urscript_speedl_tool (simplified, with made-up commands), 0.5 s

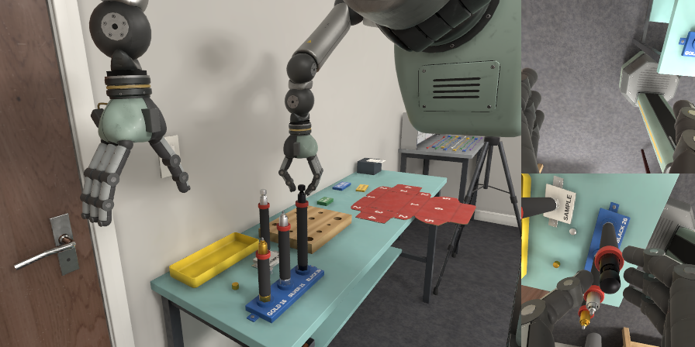R 100 281 899, 1 100 1, 95 0 -30, 29, tips 0 -24 145, 23 22 146, 0 23 146, -23 22 146. L -184 157 488, 0 100 0, 62 0 78, 126, tips 0 76 145, 23 -74 147, 0 -74 147, -23 -74 147. Base. Camera 524, -1 26 97, 100 4 0

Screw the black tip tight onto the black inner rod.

right: speedl(in_tool([0.001, -0.001, 0.000, 0.01, 0.00, -2.12]), a=5)
right: rq_move(197)
right: set_thumb([0.000, 0.000, 0.000])
right: set_index([0.000, 0.000, 0.000])
right: set_middle([0.000, 0.000, 0.000])
right: set_ring([0.000, 0.000, 0.000])
left: speedl(in_tool([0.000, 0.001, 0.000, 0.00, 0.00, 0.00]), a=5)
left: rq_move(0)
left: set_thumb([0.000, 0.000, 0.000])
left: set_index([0.000, 0.000, 0.000])
left: set_middle([0.000, 0.000, 0.000])
left: set_ring([0.000, 0.000, 0.000])
set_base([0.000, 0.000, 0.000])
